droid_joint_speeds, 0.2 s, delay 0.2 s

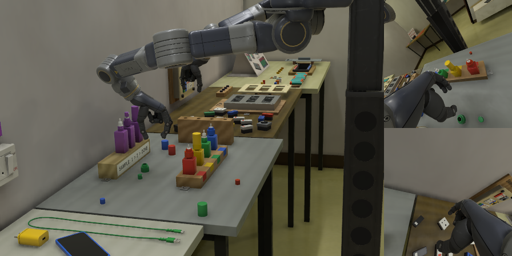R joints 64 99 -111 96 58 -53 78, 539 -372 171, 0 0 -100, 88 -48 0, 47, tips 15 4 124, 15 89 125, 6 43 74, -10 40 66, -22 39 60. L joints 24 84 -104 51 126 -96 -125, 493 150 129, 0 -1 -100, 86 51 -1, 38, tips 15 -20 124, 23 -73 126, 6 -73 125, -10 -40 66, -21 -39 60. Torso joints 599. Base. Camera -116 1641 576, 30 -92 -26, -95 -30 -4

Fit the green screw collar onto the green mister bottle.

[0.00, 0.02, 0.02, 0.01, 0.03, -0.01, -0.02, 0.52, 0.000, 0.000, 0.000, 0.000, 0.000, 0.000, 0.000, 0.000, 0.000, 0.000, 0.000, 0.000, 0.000, 0.000, 0.000, 0.13, -0.25, -0.03, -0.05, 0.08, 0.79, 0.84, 0.61, 0.000, 0.000, 0.000, 0.000, 0.000, 0.000, 0.000, 0.000, 0.000, 0.000, 0.000, 0.000, 0.000, 0.000, 0.000, -0.010, 0.000, 0.000, 0.00]
